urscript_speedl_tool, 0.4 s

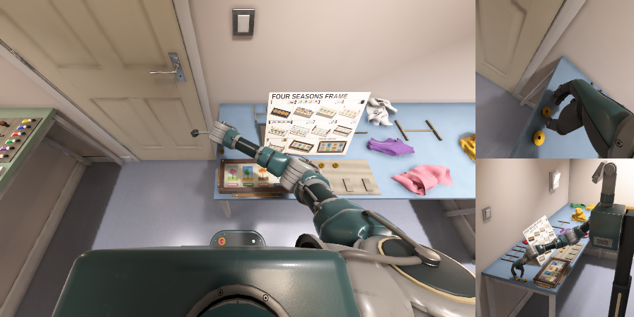R -85 677 471, 0 100 1, 0 -1 100, 34, tips 15 22 124, 24 71 126, 6 71 126, -10 41 66, -21 39 60. Base. Head 0 62. Camera 1495, 0 88 47, 100 0 0

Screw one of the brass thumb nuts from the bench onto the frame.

speedl(in_tool([0.007, -0.003, 0.048, 0.00, 0.01, -0.01]), a=5)
rq_move(164)
set_thumb([0.000, 0.000, 0.000])
set_index([0.000, 0.000, 0.000])
set_middle([0.000, 0.000, 0.000])
set_ring([0.000, 0.000, 0.000])
set_little([0.000, 0.000, 0.000])
set_base([0.000, 0.000, 0.000])
set_head([0.00, 0.00])
